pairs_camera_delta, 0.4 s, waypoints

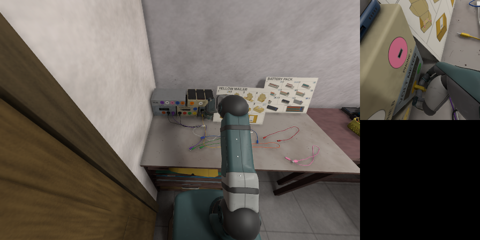R 183 -43 1022, -52 -5 85, 72 50 47, 4, tips 16 33 106, 18 58 109, 7 45 63. Base. Camera 757, 0 -68 -74

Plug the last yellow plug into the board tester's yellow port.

position x=+16 y=+14 z=-47 rotation rx=+1.6 ry=-2.4 rz=-13.3 grip=+17 thumb thumb_x=+1 thumb_y=-11 thumb_z=+1 index index_x=-1 index_y=+14 index_z=-1 middle middle_x=+0 middle_y=-2 middle_z=+7 | base forward=+0 left=+0 turn_left=+0.0
